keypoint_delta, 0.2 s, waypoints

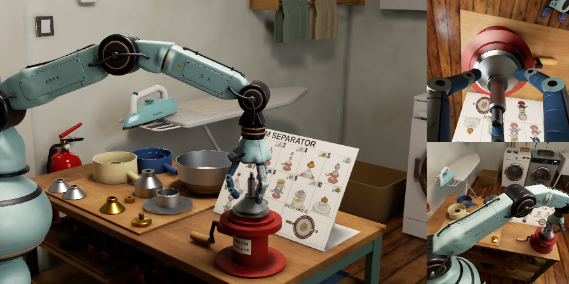R 97 530 1458, -1 100 -1, -42 1 91, 59, tips 0 -37 147, 32 19 147, -32 19 147. Base. Camera 721, 0 26 97, 100 0 0

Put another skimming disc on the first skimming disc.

R500488500498499504502499496t500500500i500500500m500500500
